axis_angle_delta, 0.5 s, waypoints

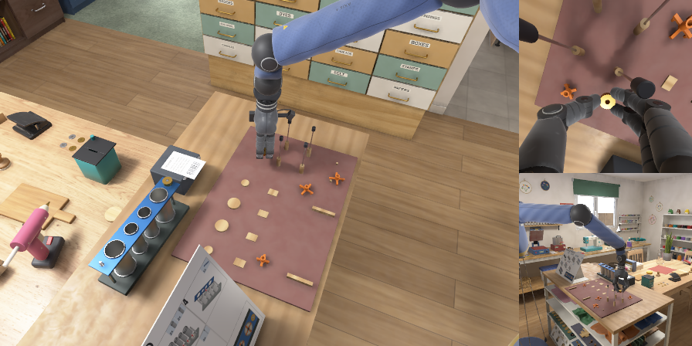R 865 -405 68, 1 0 -100, -66 75 -1, 14, tips 0 -19 176, 15 17 178, -15 19 178. Base. Camera 366 212 909, 41 -49 -77, -75 -66 2

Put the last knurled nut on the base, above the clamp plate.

position: 0.2 9.0 9.8; rotation: -0.01 0.00 1.00 29.9; gripper: 0.1; thumb: 0.0 1.2 -0.5; index: 0.0 -1.0 -0.3; middle: 0.0 -1.2 -0.4
